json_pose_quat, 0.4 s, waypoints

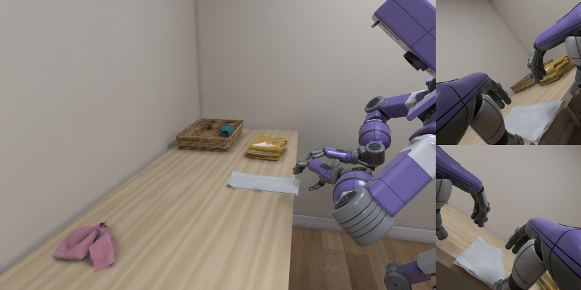R 448 -60 877, 63 22 -74, 70 25 67, 58, tips 15 10 125, 21 83 125, 4 83 125, -13 84 122. L 448 52 879, 63 -23 -74, -69 26 -67, 58, tips 15 -10 124, 21 -83 125, 4 -83 125, -13 -84 122. Base. Camera 143 1031 1333, 55 -78 -30, -82 -57 -3
{"right": {"position": [0.448, -0.060, 0.877], "rotation": [0.207, 0.538, 0.763, 0.292], "gripper": 0.058, "thumb": [0.015, 0.010, 0.125], "index": [0.021, 0.083, 0.125], "middle": [0.004, 0.083, 0.125], "ring": [-0.013, 0.084, 0.122]}, "left": {"position": [0.448, 0.052, 0.879], "rotation": [0.206, -0.533, 0.766, -0.294], "gripper": 0.058, "thumb": [0.015, -0.010, 0.124], "index": [0.021, -0.083, 0.125], "middle": [0.004, -0.083, 0.125], "ring": [-0.013, -0.084, 0.122]}, "base": [0.000, 0.000, 0.000]}

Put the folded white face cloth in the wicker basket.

{"right": {"position": [0.448, -0.060, 0.876], "index": [0.021, 0.084, 0.125], "middle": [0.004, 0.084, 0.125]}, "left": {"position": [0.448, 0.052, 0.878], "rotation": [0.204, -0.531, 0.768, -0.293], "middle": [0.004, -0.084, 0.125]}, "base": [0.009, -0.065, 0.110]}
